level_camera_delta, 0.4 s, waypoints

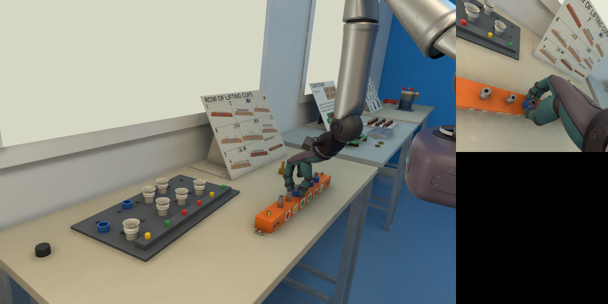R 219 367 869, 0 100 0, -60 0 80, 19, tips 15 29 124, 24 63 125, 6 62 126, -10 43 56, -22 42 51. Base. Camera 418, 2 29 96, 100 -6 0

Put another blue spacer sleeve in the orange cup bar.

R499500500500499500499t500499500i500501500m500501500r500500500l500500500
